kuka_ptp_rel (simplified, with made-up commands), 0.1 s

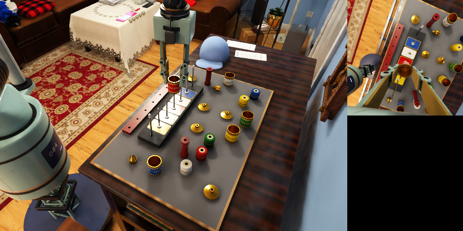R joints -14 23 119 0 38 119, 627 147 194, 0 0 -100, 97 -26 0, 47. Torso joints 186. Camera 622 -562 707, 0 70 -71, 100 0 0

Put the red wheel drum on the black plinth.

PTP_REL {A1 -0.04, A2 0.72, A3 0.44, A4 0.00, A5 -1.15, A6 0.05}
GRIP(41.4)
